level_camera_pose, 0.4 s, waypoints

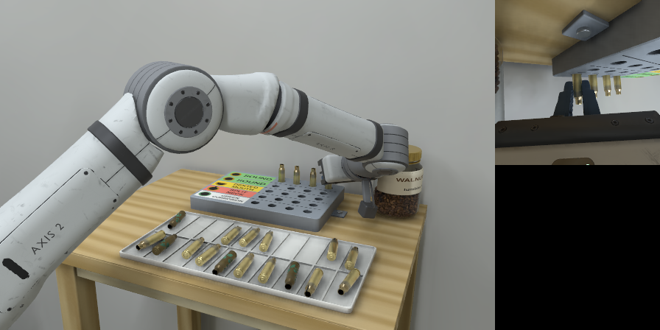R 173 305 906, -22 50 84, -97 0 -25, 12. Camera 355, 0 29 96, 100 0 0
R543576476478550584403500475012

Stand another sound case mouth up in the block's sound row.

R543578476478550584403500475028
